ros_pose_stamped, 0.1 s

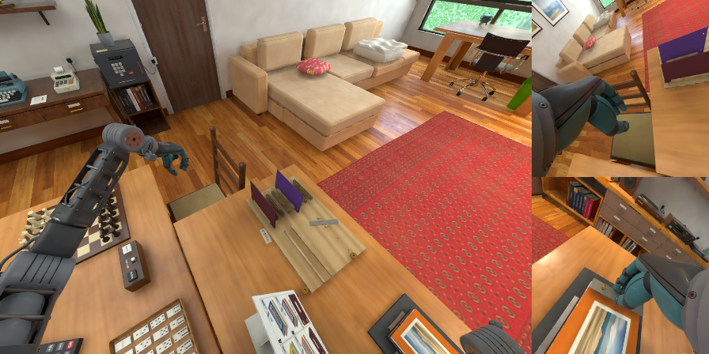R 361 -498 71, 2 0 -100, -60 -80 -1, 7, tips 15 36 124, 23 56 125, 6 59 125, -10 42 56. L 593 511 283, -6 -1 -100, -99 14 6, 20, tips 15 -29 124, 24 -64 125, 6 -64 125, -10 -40 66. Base. Camera 233 28 817, 62 24 -75, 36 -93 0
right_pose: {position: {x: 0.3612, y: -0.4975, z: 0.0710}, orientation: {x: -0.948, y: 0.318, z: -0.009, w: 0.004}}
right_gripper: {position: 0.0066}
right_thumb: {thumb_x: 0.0145, thumb_y: 0.0359, thumb_z: 0.1241}
right_index: {index_x: 0.0231, index_y: 0.0561, index_z: 0.1248}
right_middle: {middle_x: 0.0059, middle_y: 0.0590, middle_z: 0.1250}
right_ring: {ring_x: -0.0099, ring_y: 0.0421, ring_z: 0.0561}
left_pose: {position: {x: 0.5926, y: 0.5110, z: 0.2829}, orientation: {x: 0.656, y: -0.754, z: -0.016, w: 0.026}}
left_gripper: {position: 0.0201}
left_thumb: {thumb_x: 0.0151, thumb_y: -0.0290, thumb_z: 0.1242}
left_index: {index_x: 0.0240, index_y: -0.0641, index_z: 0.1254}
left_middle: {middle_x: 0.0062, middle_y: -0.0640, middle_z: 0.1248}
left_ring: {ring_x: -0.0098, ring_y: -0.0404, ring_z: 0.0656}
base: {forward: 0.0000, left: 0.0000, turn_left: 0.000}

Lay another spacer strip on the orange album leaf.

right_pose: {position: {x: 0.3612, y: -0.4975, z: 0.0660}, orientation: {x: -0.948, y: 0.318, z: -0.009, w: 0.005}}
right_gripper: {position: 0.0000}
right_thumb: {thumb_x: 0.0161, thumb_y: 0.0434, thumb_z: 0.1220}
right_index: {index_x: 0.0233, index_y: 0.0541, index_z: 0.1241}
right_middle: {middle_x: 0.0057, middle_y: 0.0555, middle_z: 0.1233}
right_ring: {ring_x: -0.0099, ring_y: 0.0431, ring_z: 0.0561}
left_pose: {position: {x: 0.5924, y: 0.5108, z: 0.2831}, orientation: {x: 0.656, y: -0.754, z: -0.016, w: 0.026}}
left_gripper: {position: 0.0196}
left_thumb: {thumb_x: 0.0151, thumb_y: -0.0288, thumb_z: 0.1242}
left_index: {index_x: 0.0240, index_y: -0.0645, index_z: 0.1253}
left_middle: {middle_x: 0.0062, middle_y: -0.0644, middle_z: 0.1249}
left_ring: {ring_x: -0.0098, ring_y: -0.0405, ring_z: 0.0650}
